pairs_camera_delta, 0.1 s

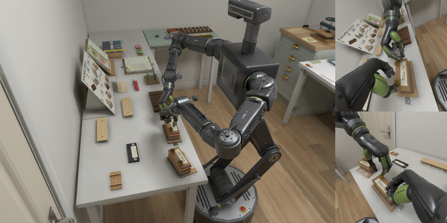R 24 11 1373, 41 91 7, -75 38 -54, 0, tips 16 39 123, 23 53 125, 5 54 125, -10 41 62, -22 40 56. L 19 59 1287, 5 77 64, 60 49 -63, 26, tips 16 -27 124, 24 -68 125, 6 -67 125, -10 -40 66, -21 -39 59. Base. Camera 927, 1 -80 -60

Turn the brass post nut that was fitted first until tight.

R: position x=-2 y=+0 z=-5 rotation rx=+4.3 ry=-6.9 rz=+1.8 grip=+13 thumb thumb_x=+0 thumb_y=-7 thumb_z=+1 index index_x=+1 index_y=+7 index_z=+1 middle middle_x=+1 middle_y=+7 middle_z=+1 ring ring_x=+0 ring_y=-1 ring_z=+4 little little_x=+0 little_y=+0 little_z=+2 | L: position x=+5 y=+2 z=-1 rotation rx=+6.7 ry=-3.9 rz=-9.0 grip=-6 thumb thumb_x=-1 thumb_y=-2 thumb_z=+0 index index_x=+0 index_y=+3 index_z=+0 middle middle_x=+0 middle_y=+4 middle_z=+0 ring ring_x=+0 ring_y=+0 ring_z=+0 little little_x=+0 little_y=+0 little_z=+0
